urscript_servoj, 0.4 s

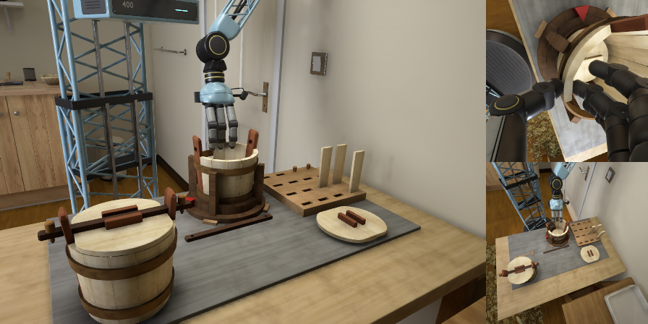R joints -52 74 -32 138 152 38 -80, 448 46 178, 22 -13 -97, 80 -54 26, 7, tips 0 -16 175, 30 37 178, 0 15 178, -30 36 178. Torso joints 864. Base. Camera 1130 -682 471, -59 73 -34, 77 63 3
servoj([-0.8993, 1.2898, -0.5657, 2.4138, 2.6510, 0.6607, -1.3953])
rq_move(243)
set_thumb([0.000, -0.016, 0.175])
set_index([0.030, 0.037, 0.178])
set_middle([0.000, 0.015, 0.178])
set_ring([-0.030, 0.036, 0.178])
set_torso([0.864])
set_base([0.000, 0.000, 0.0000])

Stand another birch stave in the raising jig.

rq_move(217)
set_thumb([0.000, -0.027, 0.174])
set_index([0.030, 0.037, 0.179])
set_middle([0.000, 0.022, 0.178])
set_ring([-0.030, 0.037, 0.178])
